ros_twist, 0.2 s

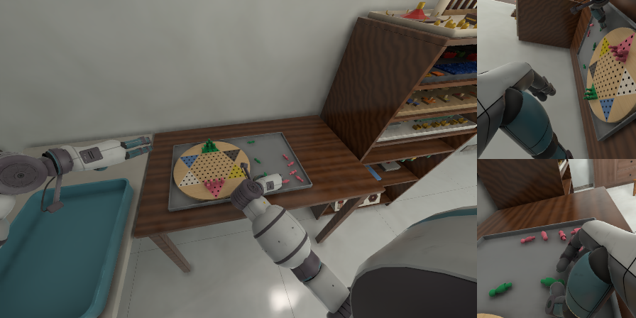R 589 -379 22, 67 -28 -69, -39 -92 0, 9, tips 24 37 133, 26 79 135, 8 54 93. L 730 113 266, 72 -24 -66, 12 97 -22, 119, tips 21 14 152, 30 -130 154, 6 -130 154. Base. Camera 187 -35 685, 62 -30 -72, -44 -90 0

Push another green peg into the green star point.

right_twist: {linear: {x: 0.000, y: -0.007, z: -0.053}, angular: {x: 0.00, y: 0.00, z: 0.00}}
right_gripper: {position: 0.009}
right_thumb: {thumb_x: 0.000, thumb_y: 0.000, thumb_z: 0.000}
right_index: {index_x: 0.000, index_y: 0.000, index_z: 0.000}
right_middle: {middle_x: 0.000, middle_y: 0.000, middle_z: 0.000}
left_twist: {linear: {x: 0.000, y: 0.000, z: 0.000}, angular: {x: 0.00, y: 0.00, z: 0.00}}
left_gripper: {position: 0.119}
left_thumb: {thumb_x: 0.000, thumb_y: 0.000, thumb_z: 0.000}
left_index: {index_x: 0.000, index_y: 0.000, index_z: 0.000}
left_middle: {middle_x: 0.000, middle_y: 0.000, middle_z: 0.000}
cmd_vel: {linear: {x: 0.000, y: 0.000}, angular: {z: 0.00}}
